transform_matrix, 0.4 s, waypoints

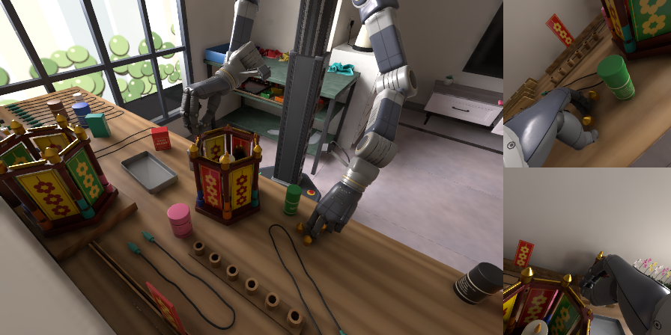R 662 -38 1013, 53 0 -85, 78 -39 49, 0, tips 15 42 124, 23 50 125, 6 50 125, -10 41 65, -21 39 59. L 606 303 794, 0 -1 -100, -94 33 0, 39, tips 15 -19 124, 24 -75 125, 6 -72 125, -10 -40 59, -21 -39 54. Base. Camera 1040 301 1307, -69 -34 -64, -47 88 4
right matrix: 0.328 0.780 0.533 0.662 0.921 -0.390 0.004 -0.038 0.211 0.489 -0.846 1.013; gripper: 0.000; thumb: 0.015 0.042 0.124; index: 0.023 0.050 0.125; middle: 0.006 0.050 0.125; ring: -0.010 0.041 0.065; little: -0.021 0.039 0.059
left matrix: -0.331 -0.944 -0.002 0.606 -0.944 0.331 -0.009 0.303 0.009 -0.002 -1.000 0.794; gripper: 0.039; thumb: 0.015 -0.019 0.124; index: 0.024 -0.075 0.125; middle: 0.006 -0.072 0.125; ring: -0.010 -0.040 0.059; little: -0.021 -0.039 0.054
base: 0.000 0.000 0.000

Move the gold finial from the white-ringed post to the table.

right matrix: 0.315 0.783 0.536 0.661 0.927 -0.376 0.006 -0.039 0.206 0.495 -0.844 1.013; thumb: 0.016 0.045 0.123; index: 0.024 0.049 0.125; middle: 0.006 0.048 0.125; ring: -0.010 0.041 0.061; little: -0.020 0.040 0.056
left matrix: -0.342 -0.940 0.001 0.607 -0.940 0.342 -0.005 0.303 0.004 -0.003 -1.000 0.814; gripper: 0.045; thumb: 0.015 -0.016 0.125; index: 0.023 -0.077 0.126; middle: 0.006 -0.074 0.125; ring: -0.010 -0.040 0.066; little: -0.021 -0.039 0.059
